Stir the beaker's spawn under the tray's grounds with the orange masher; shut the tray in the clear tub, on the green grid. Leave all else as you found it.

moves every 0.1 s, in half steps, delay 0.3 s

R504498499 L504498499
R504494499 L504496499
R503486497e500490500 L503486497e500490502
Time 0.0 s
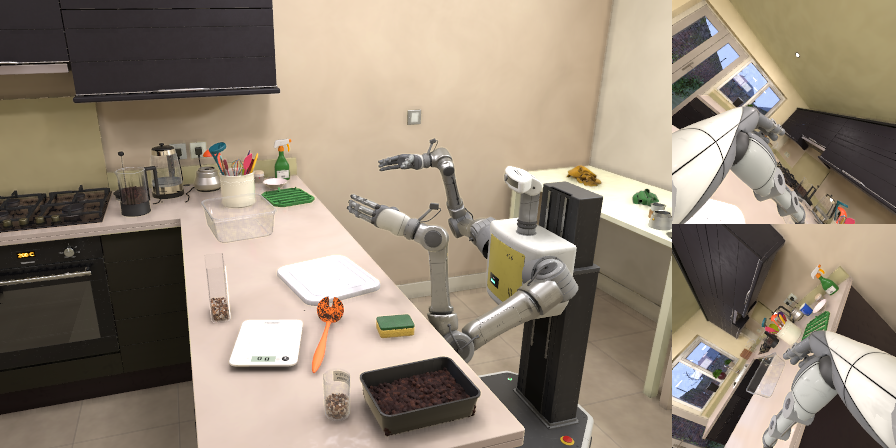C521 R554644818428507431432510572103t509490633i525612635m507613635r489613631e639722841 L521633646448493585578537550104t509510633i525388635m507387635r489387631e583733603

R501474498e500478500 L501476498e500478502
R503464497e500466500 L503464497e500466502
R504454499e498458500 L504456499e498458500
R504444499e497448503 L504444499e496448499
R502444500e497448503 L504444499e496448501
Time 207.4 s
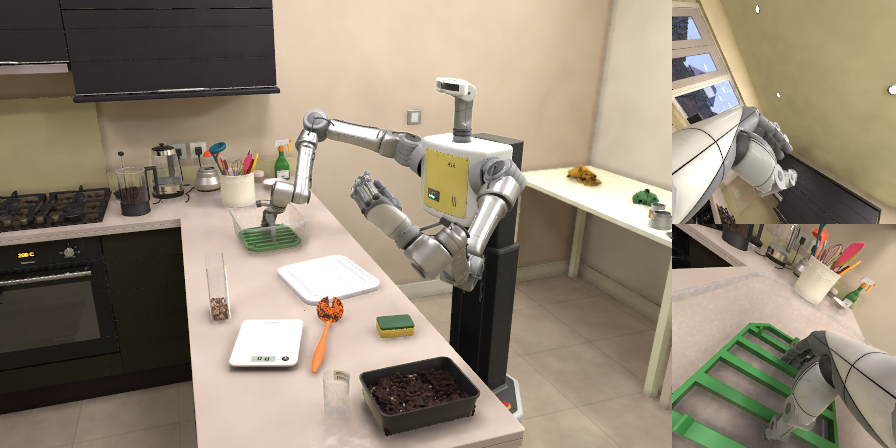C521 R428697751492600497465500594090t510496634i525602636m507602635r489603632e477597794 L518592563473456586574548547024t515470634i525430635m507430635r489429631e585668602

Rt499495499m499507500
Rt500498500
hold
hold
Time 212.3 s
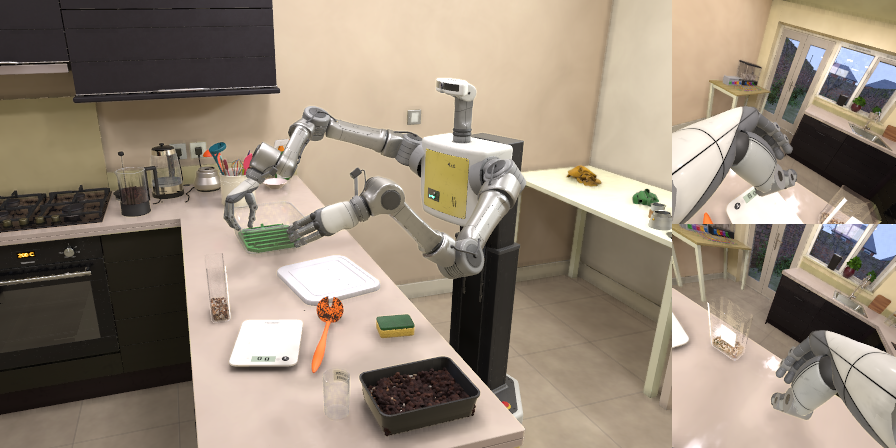C521 R422653657511598485410503457023t515531634i524570635m506570636r489571632e477589758 L472624560425556535549512587024t515470634i525430635m507430635r489429631e582658598

R527512457496460501500 L490546535488482476500
R529512458496462501500 L493546539488482476500
R530514462496462501500 L495548540488482474500
R532518464496462501500 L496550544490484474500
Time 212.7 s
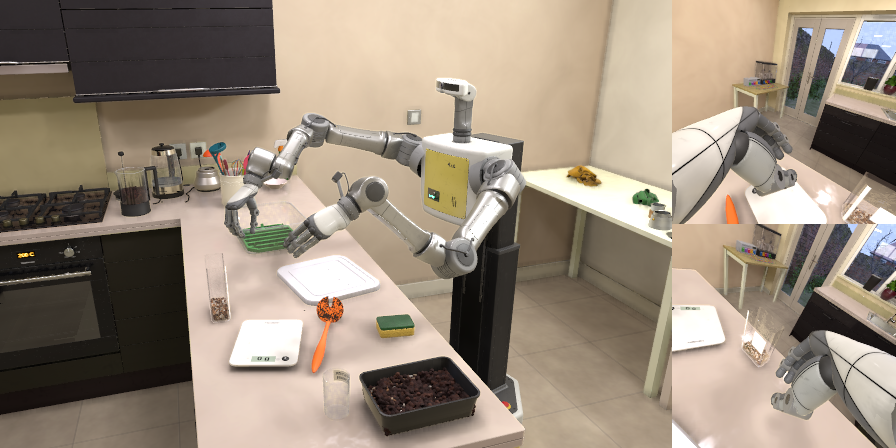C521 R426655647515598486425502434023t515531634i524571635m506570636r489571632e476594752 L469634566433571520539511592024t515470634i525430635m507430635r489429631e578659601

R535518467496462501500 L496554546490482474500
R538520468496462501500 L499556548488482476500
R540522470496460499500 L501558549488482474500
R541522472498460499500 L501560549490484474500
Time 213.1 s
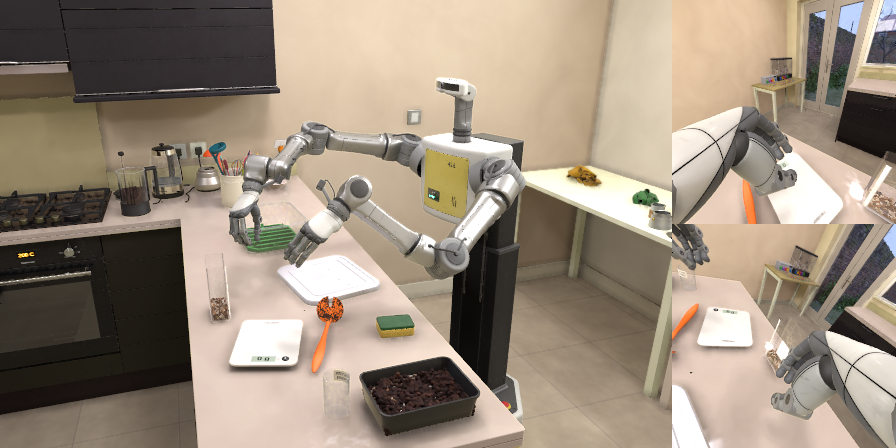C521 R431658638518598488446500416023t515531634i524571635m506570636r489571632e476601745 L468645573444583505529513595024t515470634i525430635m507430635r489429631e574661606

R539522472498462500500 L501556547490484476500
R535520475498466500500 L502554545489484478500e476504528
R528514481498474500500 L504540534492488483500
R520508489498484500500 L503524522495492489500
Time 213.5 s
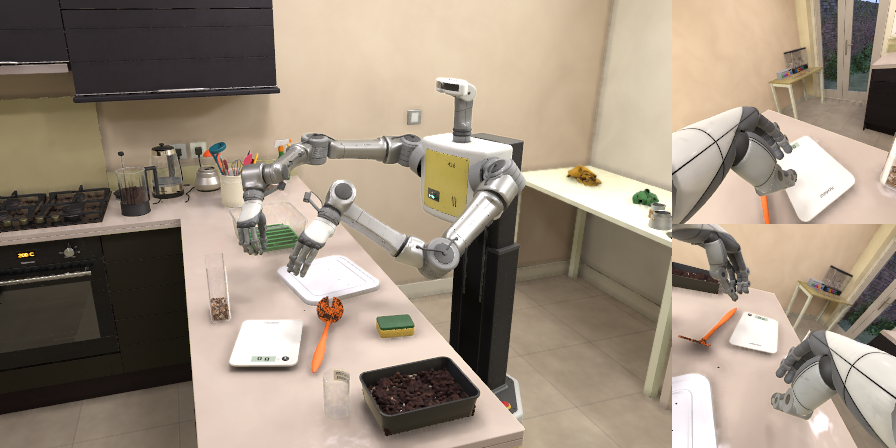C521 R439663632521597492471498404023t515531634i524571635m506570636r489571632e477610738 L469657582460591492519517597024t515470634i525430635m507430635r489429631e569664612

R514502497 L503510512499496494500
R509498502500498500500
hold
R502498501
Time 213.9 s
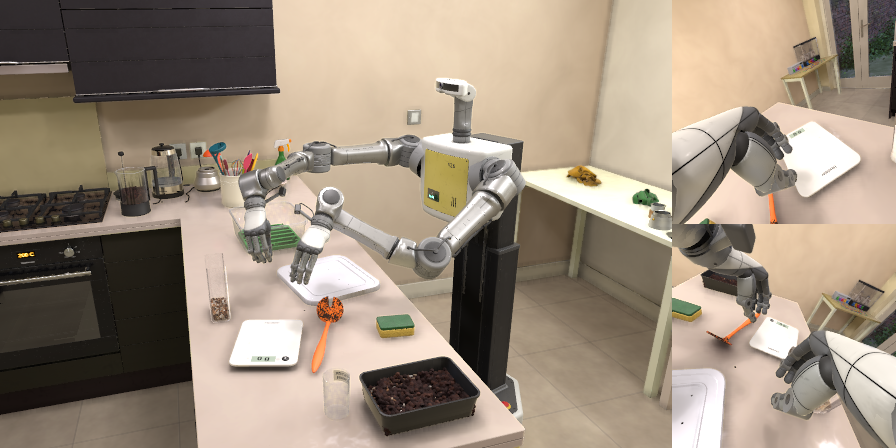C521 R444667627522597495490497401023t515531634i524571635m506570636r489571632e480615730 L469666588472595483513521597024t515470634i525430635m507430635r489429631e566665617

hold
hold
hold
hold
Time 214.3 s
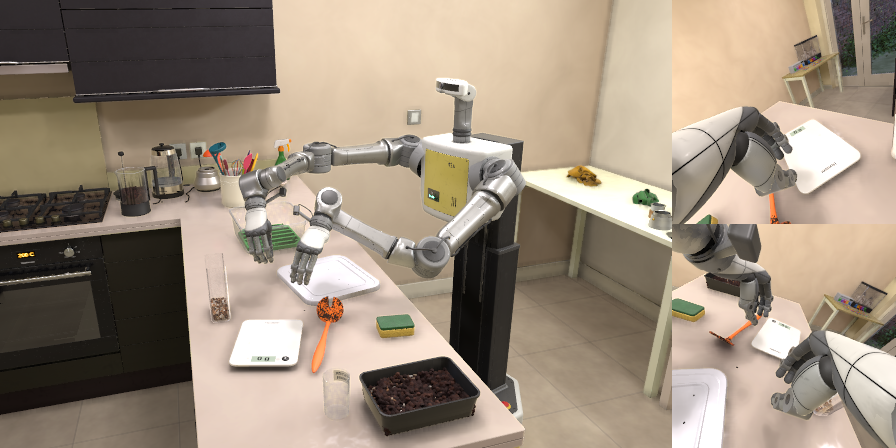C521 R444667627522597495491497400023t515531634i524571635m506570636r489571632e480615730 L469667589473595483512521597024t515470634i525430635m507430635r489429631e565665618

R505496505e506494490
R505496505e506494492
Re506502490
hold
hold
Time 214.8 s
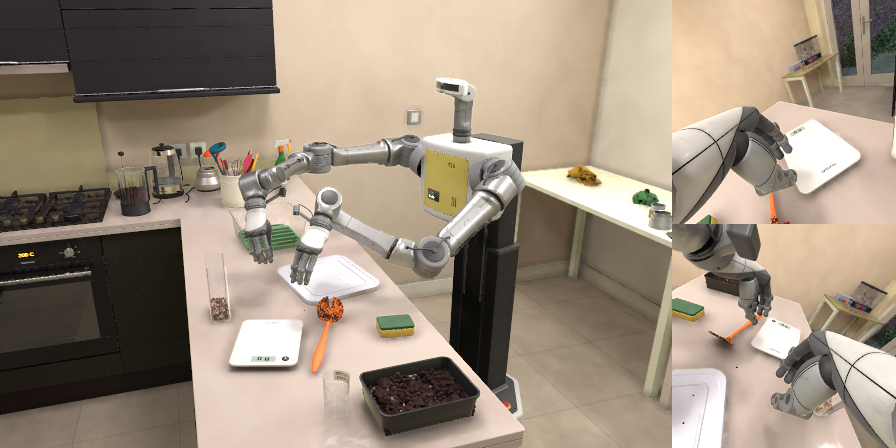C521 R444667627523597495491497400023t515531634i524571635m506570636r489571632e480614730 L469667589473595483512521597024t515470634i525430635m507430635r489429631e565665618

hold
B501504503
B505515513
B509530526
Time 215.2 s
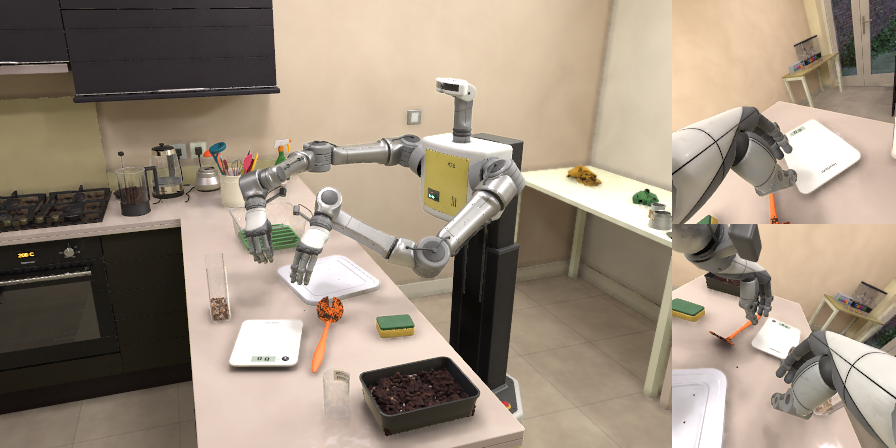C521 R444667627522597495491497400023t515531634i524571635m506570636r489571632e480614730 L469667589473595483512521597024t515470634i525430635m507430635r489429631e565665617

B513544538
B514553545
B515555546
B514549542
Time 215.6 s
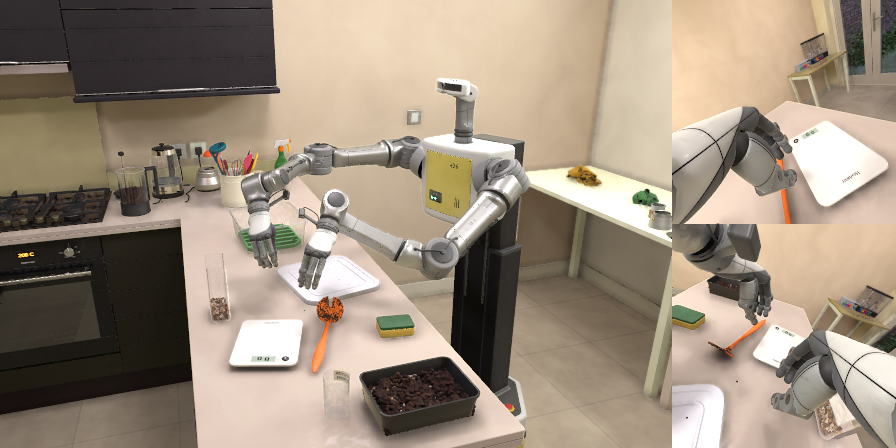C521 R451667613523597495495496400023t515531634i524570635m506570636r489571632e482614720 L478666576475595481508522597024t515470634i525430635m507430635r489429631e571665610

B511538533
R496494517 B507523520
B504511511
B507513514
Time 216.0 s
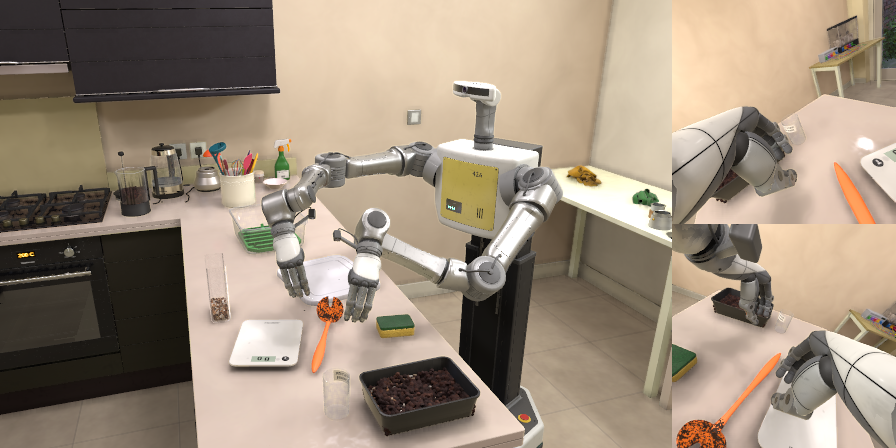C521 R476667570523597499508498400023t515531634i524571635m506571636r489571632e491614682 L507667536476595479495520598024t515470634i525430635m507430635r489429631e594665584

B513525526
B521540538
B525549546
B526551549
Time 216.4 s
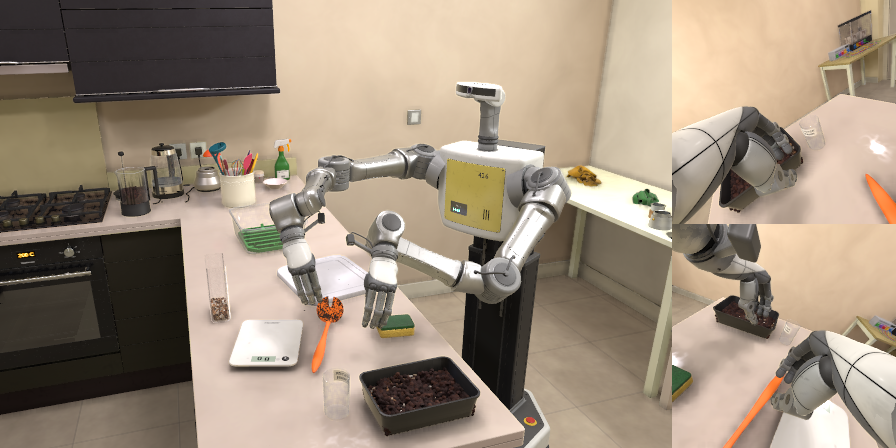C521 R483666560523597499512496401023t515531634i524571635m506571636r489571632e495614669 L516665528478595477491522597024t515470634i525430635m507430635r489429631e603665576

B523546545
B518536535
B511521521
hold
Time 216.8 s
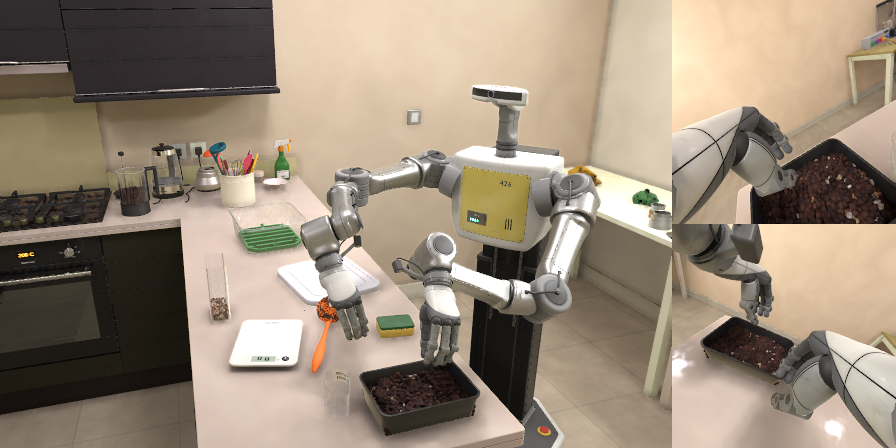C521 R512668517523597504525498403023t515531634i524571635m506571636r489571632e508614632 L549668489481595476478520596024t515470634i525430635m507430635r489429631e625665554

hold
hold
hold
hold
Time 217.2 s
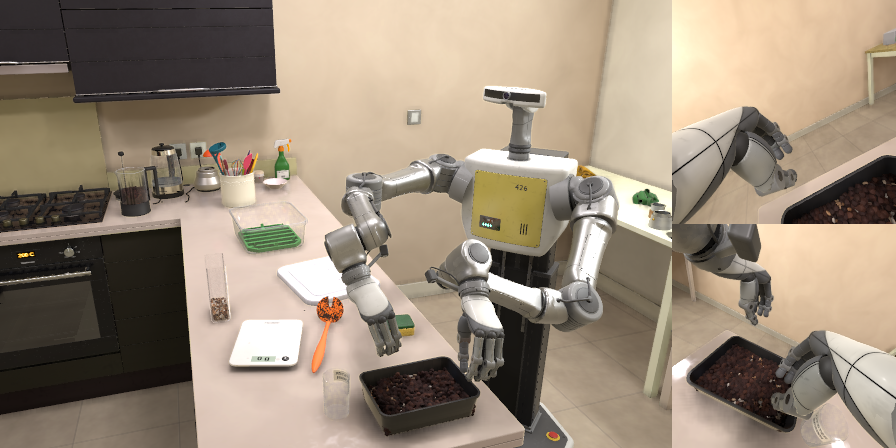C521 R523667505522597504530497405023t515531634i524571635m506571636r489571632e515613614 L561667479482595474474520594024t515470634i525430635m507430635r489429631e638665543

hold
hold
hold
hold
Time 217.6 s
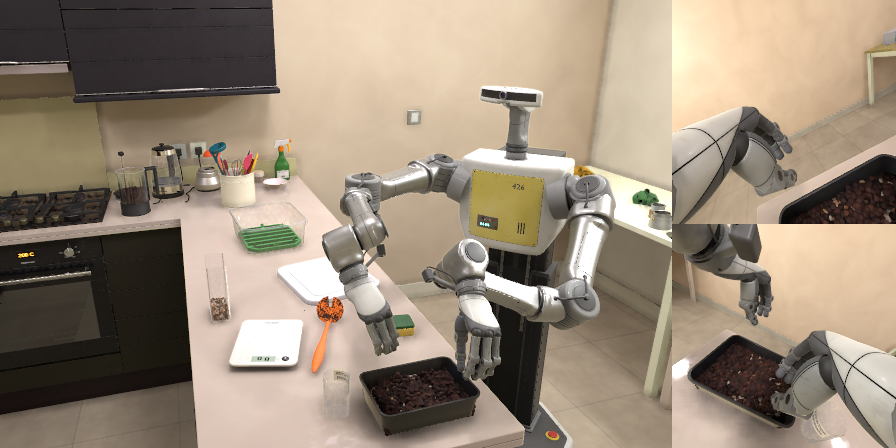C521 R523667505523597504530497405023t515531634i524571635m506571636r489571632e516614614 L561667479482595474474521594024t515470634i525430635m507430635r489429631e638665543

hold
R502514508 L499514506
R499532513 L496532511
R494562520 L492562518
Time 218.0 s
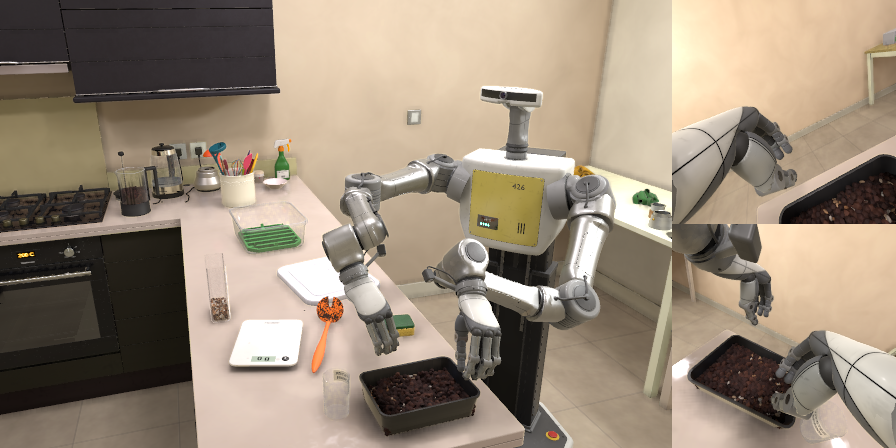C521 R523667506523597504530497405023t515531634i524571635m506571636r489571632e516614614 L561667480482595474474521594024t515470634i525430635m507430635r489429631e638665543

R491578523 L489580521
R492580520 L491580521
R497564513e505540497 L495564514
R502544508498500500500e508528492 L501544506
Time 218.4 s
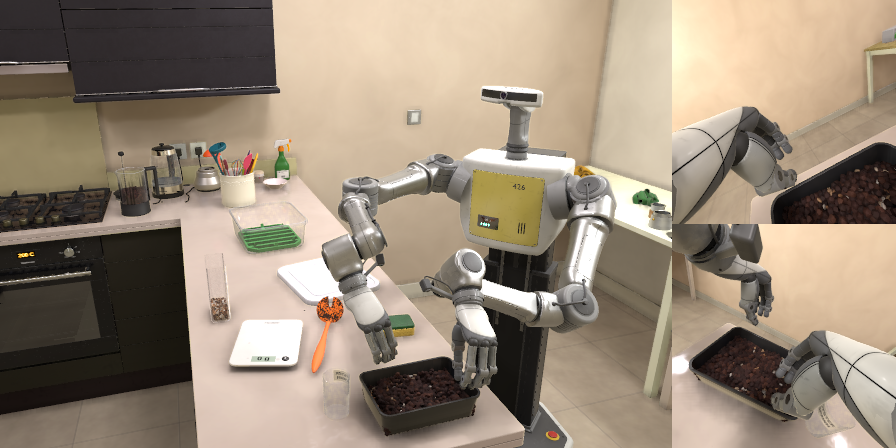C521 R522676508523597504530497405023t515531634i524571635m506571636r489571632e514617616 L560675482482595474474521594024t515470634i525430635m507430635r489429631e638668545

R503524505e508520492 L503526503
R503508503e510512491
R503500503500500500500e512508489 L500502502
Re511508487
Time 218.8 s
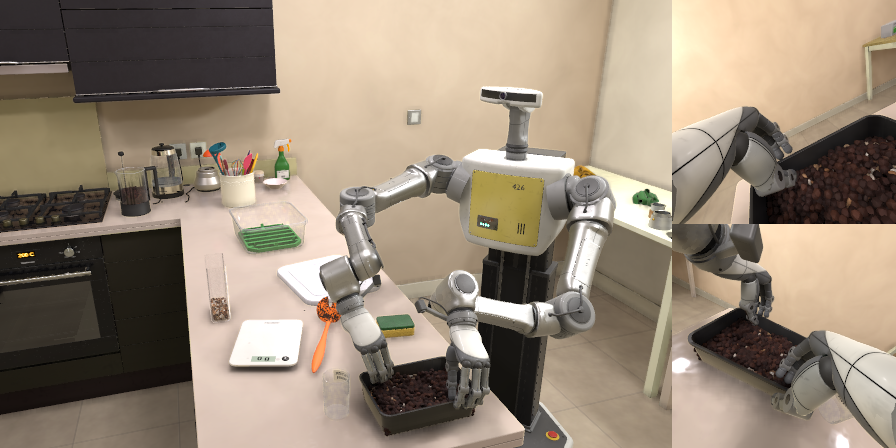C521 R521688510523597504530496405023t515531634i524571635m506571636r489571632e512625617 L558688484482595474474521594024t515470634i525430635m507430635r489429631e640675549

R503498503
hold
hold
L502496501
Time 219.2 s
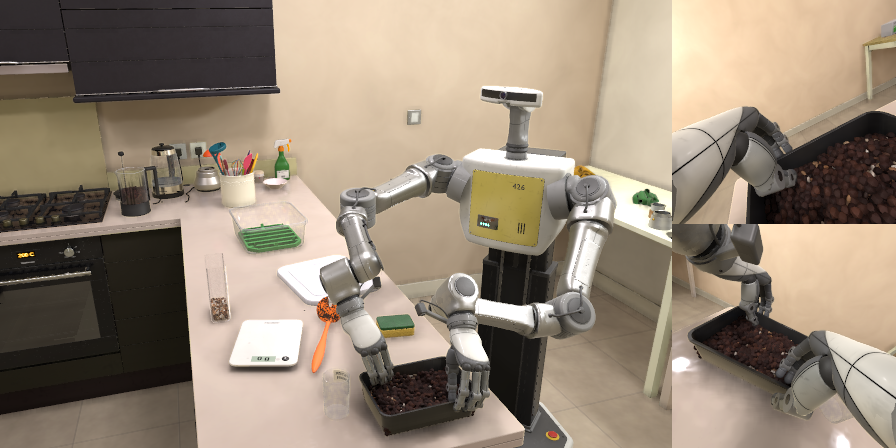C521 R521689510523597504530496405023t515531634i524571635m506571636r489571632e512626617 L558689484482595474474521594024t515470634i525430635m507430635r489429631e640676550

L502496501
L502496501
hold
hold
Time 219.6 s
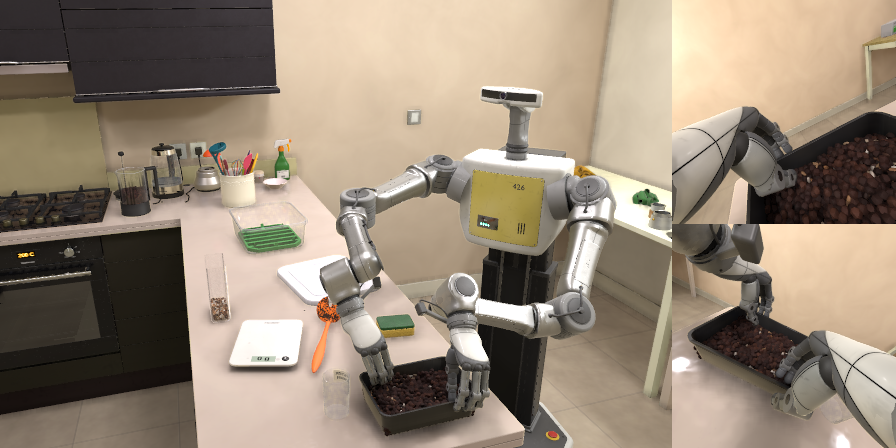C521 R521689510523597504530496405023t515531634i524571635m506571636r489571632e512626617 L558689484482595474474521594024t515470634i525430635m507430635r489429631e640676550

Rt500501501i500499500m500498500r500498500 Lm500501500r500501500
Rt501504501i500495500m500494500r500495500 Lt500497500i500504500m500505500r500504500
Rt501505500r500494500 Lr500504500
Rt501506500i500495500m500494500r500494500 Lt500497500i500504500m500505500r500504500
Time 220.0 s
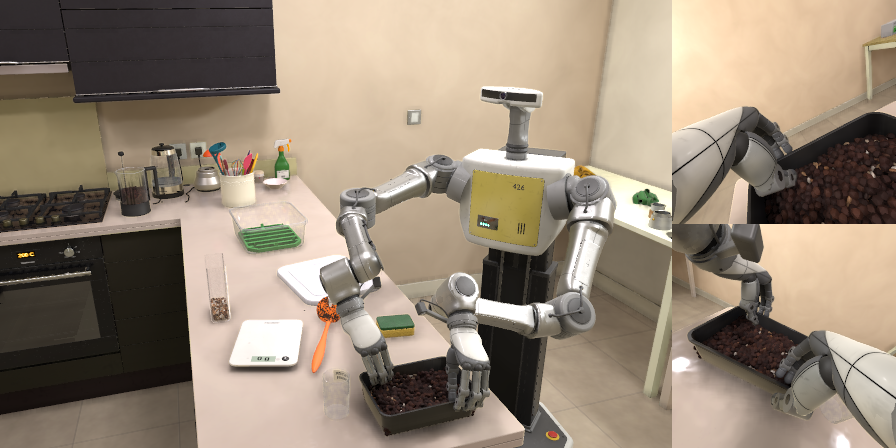C521 R521689510523597504530496405023t515531634i524571635m506570636r489571632e512626617 L558689484482595474474521594024t515470634i525430635m507430635r489429631e640676550

Rt501506500i500495500m500494500r500494500 Lt500497500i500504500m500505500r500504500
Rt501505500i500495500m500494500r500494500 Li500504500m500505500r500504500
Rt501505500i500494500m500494500r500494500 Lt500497501i500504500m500505500r500504500
Rt501505500i500494500m500494500r500494500 Lt500497501i500504500m500505500r500504500
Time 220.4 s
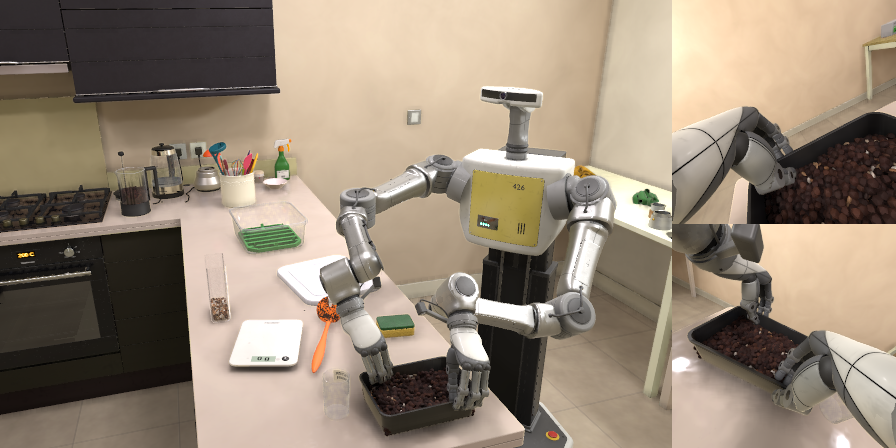C521 R521689510523597504530496405011t516537635i524565636m506563636r489564632e512626617 L558689484482595474474521594016t516467634i525434635m507436635r489434631e640676550

Rt501505500i500494500m500499499r500499499 Lt501496500i500504500m500505500r500504500
Rt500500499i500494499 Lt501494500i500505500m500504500r500505500
Rt501506498i500496498m500495498r500498499 Lt501494500i500505500m500501499r500505500
Rt502515495i498492497m500492498r500499499 Lt501495500i499500500m500500499
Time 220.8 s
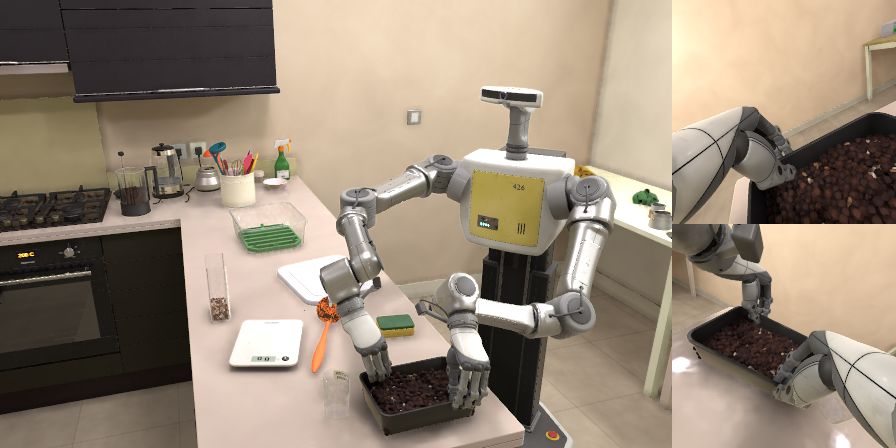C521 R521689509523597503530496405001t517541635i525558636m507558637r489558632e512626617 L558689484482595474474521594007t516463635i525439635m507442636r489439631e640676550

Rt503523492i497489495m499491497r500498499 Lt501493497i499504498m500504498r500505500
Rt503525491i497487495m499491496r500498499 Lt501486494i498509496m499507497r500505500
Rt503524491 Lt502479491i498513495m499509497r500504498
Rt503524490 Lt502479492m499507497r500505498
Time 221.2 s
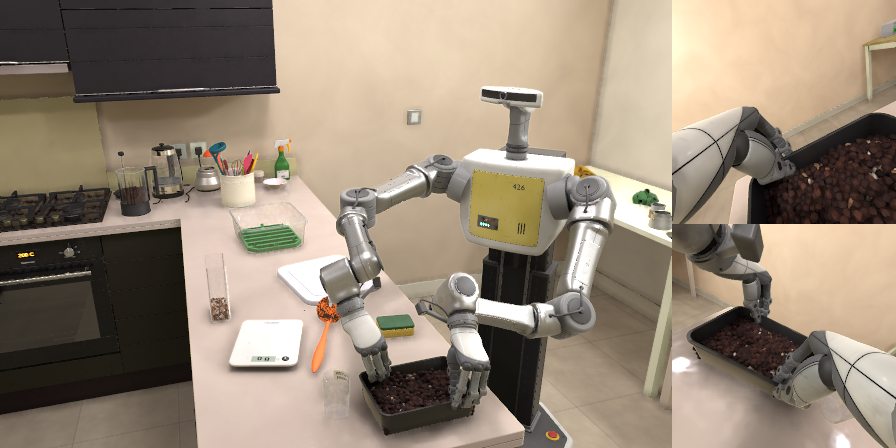C521 R521689510523597504530496405000t517542635i525556636m507556636r489557631e512626617 L558688484482595474474521594001t517459635i525441636m507443635r489444631e640676550

Rt503524490 Lt502480492
Rt503524490 Lt502480492r500504498
Rt503524491 Lt502480492r500505498
Rt503524491 Lt501480492
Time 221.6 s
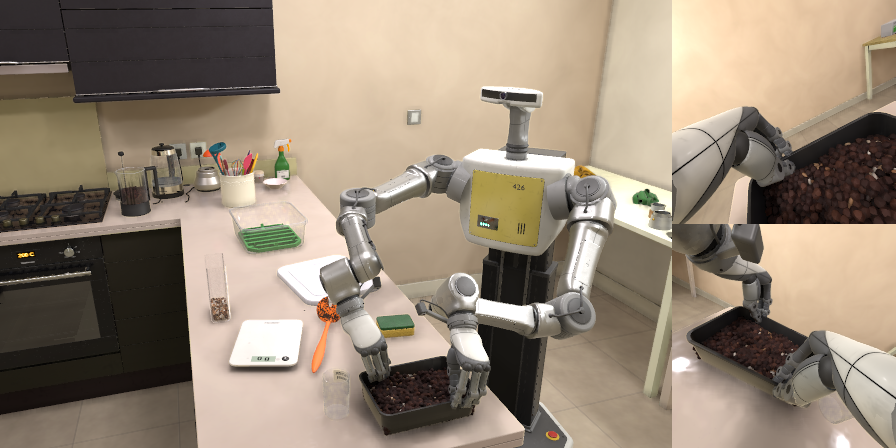C521 R521689510523597503530496405000t517542635i525556636m506556636r489557631e512626617 L558689484482595474474521594000t517458634i526443635m506445636r489446632e640676550

Rt503524491 Lt501480492
Rt503525490 Lt501480492
Rt503525490 Lt501480492
Rt503525490 Lt501480492
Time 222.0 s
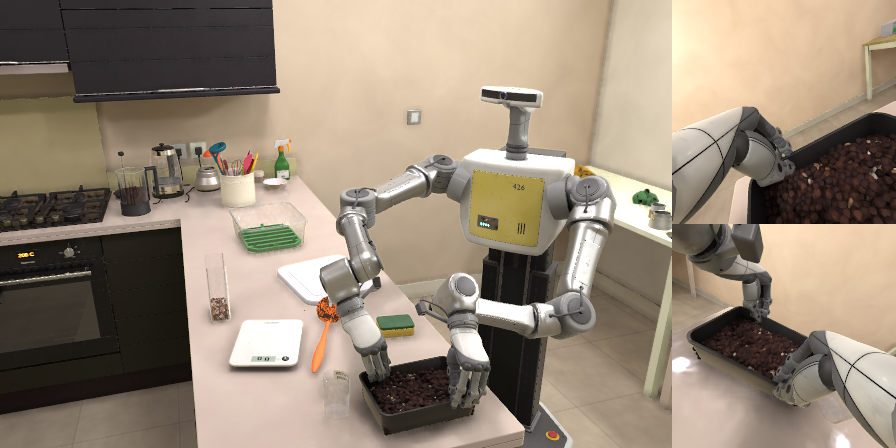C521 R521689510523597503530496405000t517542635i525556636m506556636r489557631e512626617 L558689484482595474474521594000t517458634i526443635m506445635r488446632e640676550

Rt503525490 Lt501480492
Rt503525490 Lt501480492
Rt503525490 Lt501480492r500505497
Rt503525490 Lt501480492
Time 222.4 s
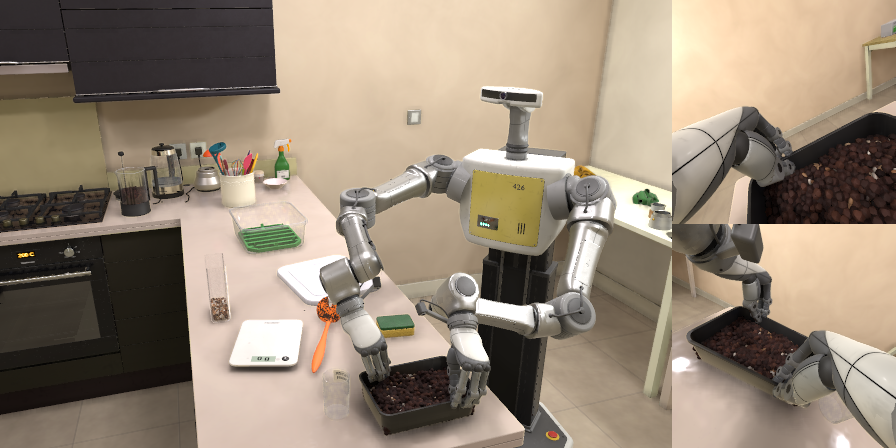C521 R521689510523597503530496405000t517542635i525556636m506556636r489557631e512626617 L558689484482595474474521594000t517458634i526443635m506445635r488446632e640676550

R502496501t503525490 L500494502t501480492
R503482503t503525490 L500480502t501480492
R505462503t503525490 L501460504t500480492e493478489
R505432503t503525490 L503432503t500480492e490466482
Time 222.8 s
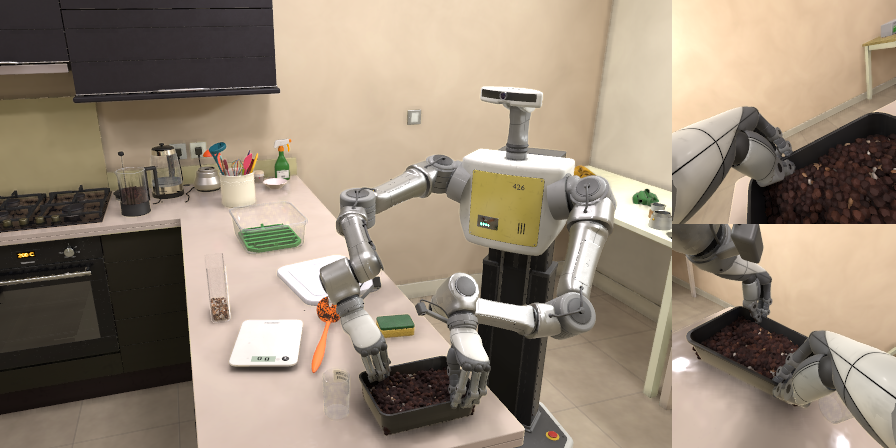C521 R521689510523597504530496405000t517542635i525556636m506556636r489557631e512626617 L558689484482595474474521594000t517458634i526443635m506445635r488446632e640676550

R505408503t503525490 L503410505t500480492e483456479
R505394503t503525490 L503394503t500480492
R503388503t503525490e510444491 L501390504t500480492
R503390503t503525490e514444490 L501392504t500480492m500505497
